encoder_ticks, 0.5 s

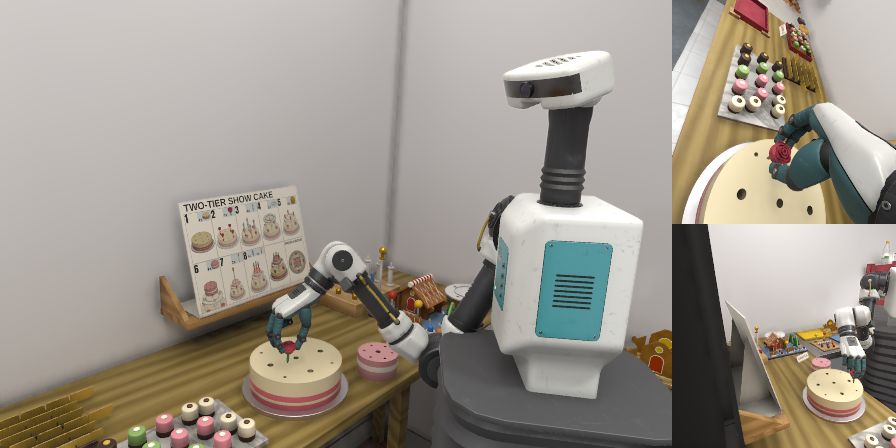R joints 20 -4 120 17 -101 -24, 474 -164 152, 6 4 -100, 84 53 7, 22, tips 15 27 124, 24 64 125, 6 63 125, -10 43 56, -22 42 51. Torso joints 365. Base. Camera 234 828 691, 14 -96 -25, -99 -15 4
2270,2006,3410,2242,893,1779,22,15,27,124,24,64,125,6,63,125,-10,43,56,-22,42,51,365,0,0,2048

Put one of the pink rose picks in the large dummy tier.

2258,1979,3386,2237,913,1732,7,15,37,122,24,60,123,6,57,123,-11,43,56,-22,42,51,365,0,0,2048
